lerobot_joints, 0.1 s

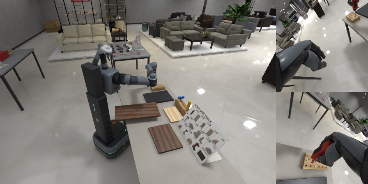R joints 57 74 -53 109 75 -56 19, 629 -213 939, 1 -2 -100, 86 52 0, 35, tips 16 23 123, 26 75 124, 6 75 125, -15 69 121. L joints 17 56 31 121 78 -110 0, 462 405 1070, -1 0 -100, -90 43 1, 11, tips 17 -33 124, 25 -60 125, 6 -61 125, -14 -60 121. Torso joints 574. Base. Camera -775 -1128 1799, 64 53 -56, 63 -77 -1
{"right_j1.pos": 56.6, "right_j2.pos": 73.7, "right_j3.pos": -52.5, "right_j4.pos": 109.2, "right_j5.pos": 75.3, "right_j6.pos": -56.2, "right_j7.pos": 18.9, "right_grip.pos": 37, "right_thumb_x.pos": 16.3, "right_thumb_y.pos": 23.2, "right_thumb_z.pos": 123.0, "right_index_x.pos": 26.1, "right_index_y.pos": 74.5, "right_index_z.pos": 124.4, "right_middle_x.pos": 5.6, "right_middle_y.pos": 75.0, "right_middle_z.pos": 124.7, "right_ring_x.pos": -14.6, "right_ring_y.pos": 69.4, "right_ring_z.pos": 121.2, "left_j1.pos": 17.1, "left_j2.pos": 55.6, "left_j3.pos": 31.2, "left_j4.pos": 121.4, "left_j5.pos": 78.4, "left_j6.pos": -110.1, "left_j7.pos": 0.3, "left_grip.pos": 11, "left_thumb_x.pos": 16.8, "left_thumb_y.pos": -33.2, "left_thumb_z.pos": 123.6, "left_index_x.pos": 24.7, "left_index_y.pos": -60.4, "left_index_z.pos": 124.7, "left_middle_x.pos": 5.6, "left_middle_y.pos": -60.9, "left_middle_z.pos": 125.1, "left_ring_x.pos": -13.8, "left_ring_y.pos": -60.5, "left_ring_z.pos": 120.8, "t1.pos": 573.9, "forward.pos": 0.0, "left.pos": 0.0, "turn_left.pos": 0.0}

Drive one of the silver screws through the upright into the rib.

{"right_j1.pos": 56.4, "right_j2.pos": 73.8, "right_j3.pos": -52.6, "right_j4.pos": 109.1, "right_j5.pos": 75.3, "right_j6.pos": -56.0, "right_j7.pos": 18.8, "right_grip.pos": 21, "right_thumb_x.pos": 23.1, "right_thumb_y.pos": 68.0, "right_thumb_z.pos": 102.1, "right_index_x.pos": 24.1, "right_index_y.pos": 45.5, "right_index_z.pos": 115.1, "right_middle_x.pos": 5.6, "right_middle_y.pos": 54.6, "right_middle_z.pos": 117.0, "right_ring_x.pos": -15.5, "right_ring_y.pos": 68.6, "right_ring_z.pos": 121.1, "left_j1.pos": 17.1, "left_j2.pos": 55.7, "left_j3.pos": 31.1, "left_j4.pos": 121.3, "left_j5.pos": 78.4, "left_j6.pos": -110.0, "left_j7.pos": 0.3, "left_grip.pos": 11, "left_thumb_x.pos": 17.1, "left_thumb_y.pos": -33.2, "left_thumb_z.pos": 123.4, "left_index_x.pos": 24.6, "left_index_y.pos": -60.6, "left_index_z.pos": 124.8, "left_middle_x.pos": 5.6, "left_middle_y.pos": -60.7, "left_middle_z.pos": 125.0, "left_ring_x.pos": -14.1, "left_ring_y.pos": -60.4, "left_ring_z.pos": 120.8, "t1.pos": 573.8, "forward.pos": 0.1, "left.pos": 0.0, "turn_left.pos": 0.0}
